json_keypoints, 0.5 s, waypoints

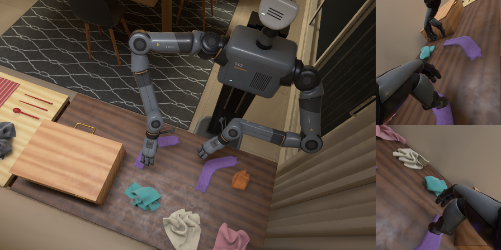R 516 -319 910, 2 0 -100, 100 8 2, 54, tips 17 12 123, 27 82 125, 6 83 124, -16 82 121. L 383 -65 906, 2 -1 -100, -75 66 -2, 51, tips 16 -13 123, 27 -81 125, 6 -81 124, -16 -81 121. Base. Camera 861 -95 2074, -45 -9 -89, -34 94 8
{"right": {"points": [513.6, -318.3, 1029.9, 479.5, -321.4, 909.1, 553.5, -315.8, 910.8], "thumb": [16.9, 11.5, 123.2], "index": [26.7, 81.9, 124.9], "middle": [5.6, 82.6, 124.4], "ring": [-15.8, 82.5, 121.4]}, "left": {"points": [380.3, -64.0, 1026.4, 355.9, -41.8, 905.6, 409.4, -89.1, 907.3], "thumb": [16.5, -12.8, 123.3], "index": [26.7, -80.9, 124.5], "middle": [5.6, -80.7, 124.3], "ring": [-15.6, -81.0, 120.9]}, "base": [0.0, 0.0, 0.000]}

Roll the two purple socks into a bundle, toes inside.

{"right": {"points": [543.6, -382.5, 996.2, 509.7, -381.1, 875.3, 583.6, -385.8, 877.2], "thumb": [17.0, 11.2, 123.2], "index": [26.9, 82.8, 124.9], "middle": [5.6, 82.8, 124.4], "ring": [-16.0, 82.2, 121.4]}, "left": {"points": [351.8, -242.6, 995.7, 334.1, -216.0, 874.6, 374.2, -275.4, 876.9], "thumb": [16.5, -12.6, 123.3], "index": [27.0, -81.1, 124.6], "middle": [5.6, -80.6, 124.2], "ring": [-16.0, -81.2, 121.0]}}
